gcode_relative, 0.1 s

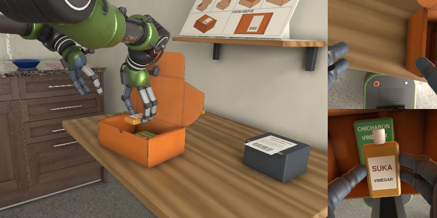R 453 -8 911, 13 -1 -99, 0 -100 1, 39, tips 0 -28 145, 12 28 147, -12 28 147. L 434 207 952, 40 -14 -90, -6 -99 13, 85, tips 0 52 145, 12 -50 147, -12 -51 147. Base. Camera -58 -572 1135, 71 65 -26, 68 -73 3

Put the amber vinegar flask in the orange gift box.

T1 G91 G1 X1.1 Y-0.3 Z-11.7 A0.0 B0.0 C0.0 S24.5
T2 G91 G1 X0.0 Y0.0 Z0.0 A0.0 B0.0 C0.0 S85.7
